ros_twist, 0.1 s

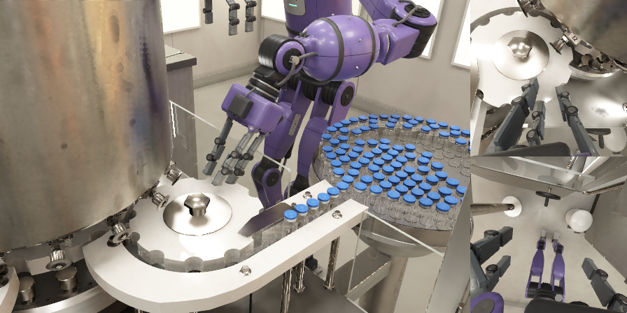R 404 80 1168, 0 0 -100, 0 -100 0, 128. L 692 432 1004, 55 -7 -83, 23 -95 23, 29. Camera 1108 997 1443, -54 -67 -50, -78 63 0

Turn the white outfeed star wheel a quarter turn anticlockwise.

right_twist: {linear: {x: 0.000, y: 0.000, z: 0.000}, angular: {x: 0.00, y: 0.00, z: 0.00}}
right_gripper: {position: 0.128}
left_twist: {linear: {x: 0.036, y: -0.030, z: 0.000}, angular: {x: -0.05, y: 0.02, z: 0.14}}
left_gripper: {position: 0.028}
